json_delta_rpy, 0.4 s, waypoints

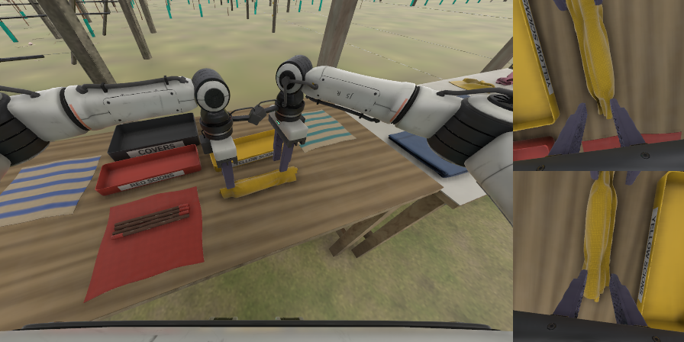R 530 -75 75, -1 1 -100, 94 33 0, 40. L 471 85 70, 0 0 -100, -94 -34 0, 43. Base. Head 0 49. Camera 148 0 469, 66 0 -75, 0 -100 0

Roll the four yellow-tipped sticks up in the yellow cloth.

{"right": {"position": {"x": 18.4, "y": -8.9, "z": 2.2}, "rotation": {"roll": -0.8, "pitch": -0.3, "yaw": 0.0}, "grip": 0.27}, "left": {"position": {"x": 14.8, "y": -5.7, "z": 4.9}, "rotation": {"roll": 0.1, "pitch": 0.0, "yaw": 0.0}, "grip": 0.27}, "base": {"forward": 0.1, "left": 0.1, "turn_left": 0.0}, "head": {"pan": 0.1, "tilt": 0.0}}
